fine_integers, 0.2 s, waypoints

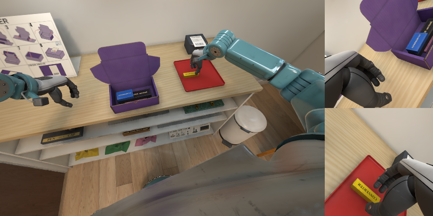R 575 -387 78, 0 0 -100, 98 -18 0, 33, tips 15 23 124, 21 71 125, 4 71 125. L 544 176 146, 0 0 -100, -88 47 0, 26, tips 15 -26 125, 21 -67 125, 4 -67 126. Base. Camera 156 -27 528, 49 -21 -84, -39 -92 0
57486,-38698,7758,24171,20046,-4,3288,1527,2296,12419,2090,7064,12516,397,7103,12521,54380,17612,14583,-16118,26947,57,2589,1490,-2634,12462,2111,-6712,12541,445,-6733,12559,0,0,0

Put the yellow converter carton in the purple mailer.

59330,-39472,5758,24177,20096,-27,3271,1539,2241,12430,2087,7071,12562,397,7109,12525,54316,17608,14604,-16132,26968,-38,2590,1507,-2630,12479,2108,-6776,12572,443,-6622,12443,7,-18,4
